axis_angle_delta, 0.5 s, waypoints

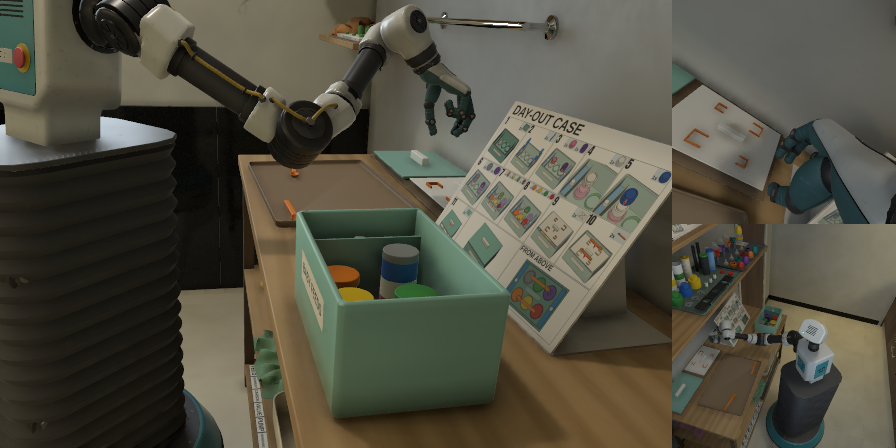R 510 -551 966, -1 -1 -100, 67 -74 0, 32, tips 15 23 125, 23 70 126, 6 71 125, -10 40 66, -22 39 60. Base. Camera -628 -1052 1186, 78 52 -34, 57 -82 4

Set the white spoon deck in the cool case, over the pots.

position: -0.1 0.1 0.1; rotation: -0.42 0.16 -0.89 0.2; gripper: 3.2; thumb: 0.0 0.0 0.0; index: 0.0 0.0 0.0; middle: 0.0 0.0 0.0; ring: 0.0 0.0 0.0; little: 0.1 0.0 0.0
base: 0.3 -1.5 3.8
